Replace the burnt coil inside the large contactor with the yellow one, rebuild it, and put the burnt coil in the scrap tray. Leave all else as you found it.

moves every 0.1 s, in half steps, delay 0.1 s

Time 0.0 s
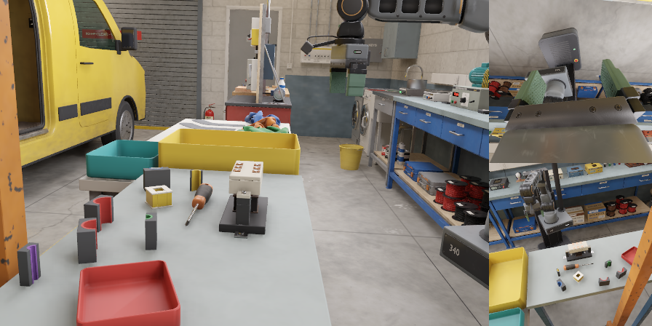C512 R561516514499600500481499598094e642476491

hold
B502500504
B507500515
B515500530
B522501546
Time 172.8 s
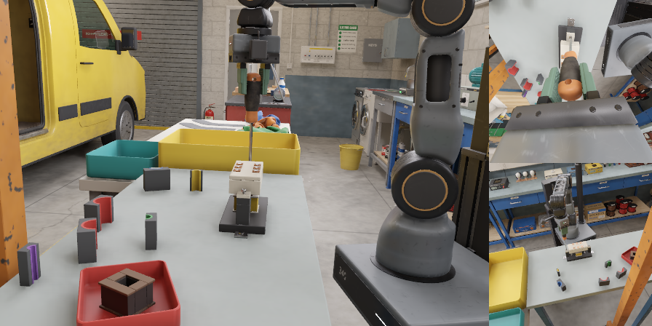C512 R505515476500600500599500511031e585474450

R500510500499614499500
R500510500500614497500
R499510499500614497500
R500510500499614499500
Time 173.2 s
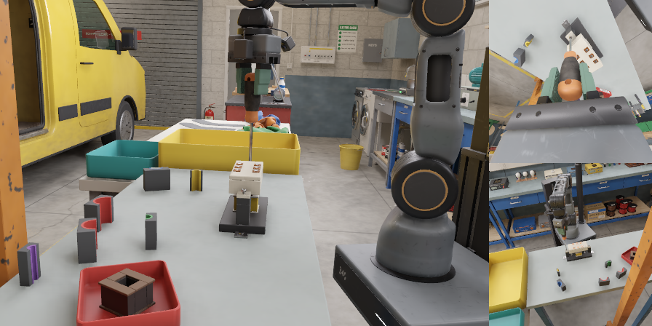C512 R505515476499600500575500434031e585474450

R500510500500610500500
R499510499500590500500
R499510499499566499500
R499510499499536499500
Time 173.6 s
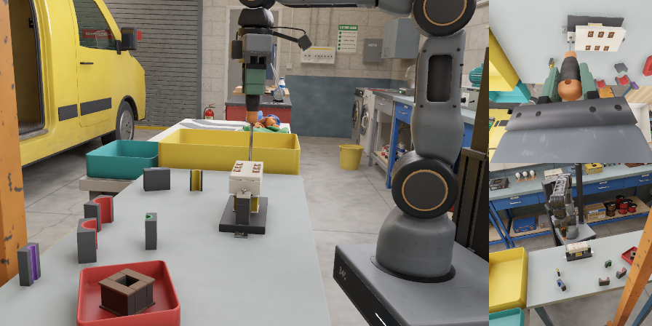C512 R505515476499600500509500400031e586474450

R499510499499514499500
hold
hold
R500496500
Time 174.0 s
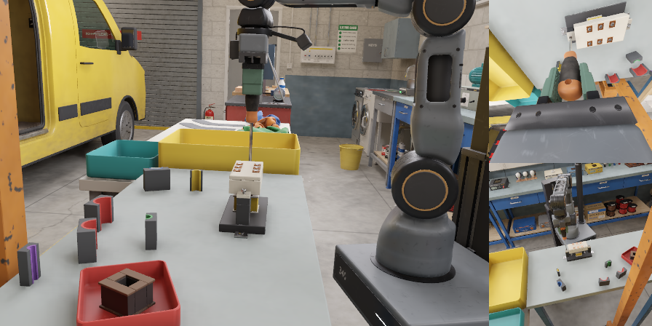C512 R505515476499600500493500400031e586474450

R500486500500494500500
R500484500499462501500
R500490500499426501500
R500498500500404500500
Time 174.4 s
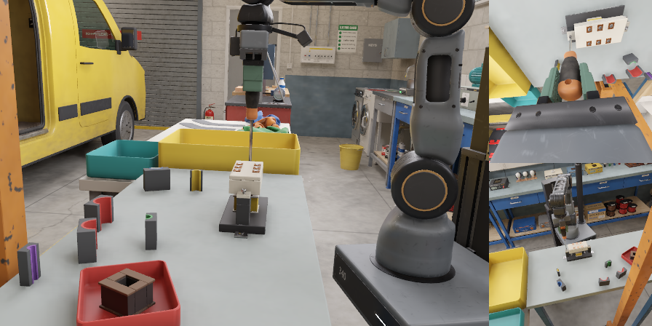C512 R505513476499600500504500400031e586474450

R500500500500394500500
R500500500500388500500
R500500500497388500500
R500500500497388500500
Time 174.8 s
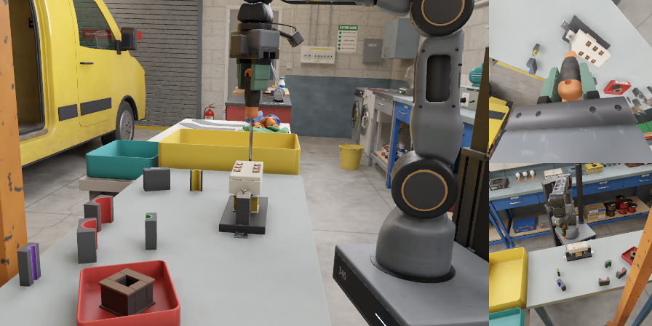C512 R505513476500600500571500430031e585474451

R500500500500388500500
R500500500500388500500
R500500500500388500500
R500500500499388501500
